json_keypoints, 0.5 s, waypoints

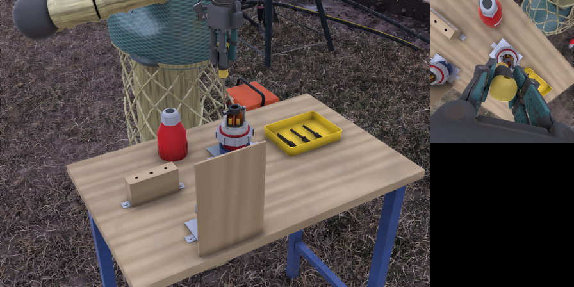R 610 -201 328, -3 0 -100, -34 94 1, 31. Base. Camera 1723 -943 913, -71 45 -54, 55 84 -2
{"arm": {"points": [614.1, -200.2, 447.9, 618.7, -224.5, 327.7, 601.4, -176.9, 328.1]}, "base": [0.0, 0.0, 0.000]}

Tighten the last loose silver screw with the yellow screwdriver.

{"arm": {"points": [613.1, -200.6, 435.6, 612.0, -220.3, 315.4, 607.7, -178.9, 315.9]}}
